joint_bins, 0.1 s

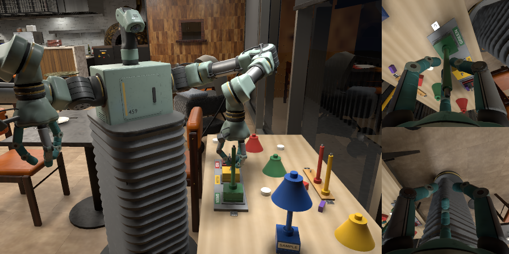R joints 126 74 -102 120 -118 131 -7, 355 -380 288, 0 0 -100, -99 -13 0, 33, tips 0 -25 147, 21 13 147, -21 12 147. L joints 109 34 -114 112 -105 87 -83, 456 152 154, 0 1 -100, -66 -75 0, 19, tips 0 18 145, 16 -10 146, -14 -8 145. Torso joints 333. Base. Camera 1052 -424 559, -78 53 -32, 57 82 -3

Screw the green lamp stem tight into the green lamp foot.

128 128 128 128 128 128 128 60 128 128 128 128 128 128 128 128 128 126 128 127 128 126 126 130 37 128 128 128 128 128 128 127 128 128 128 128 128 128
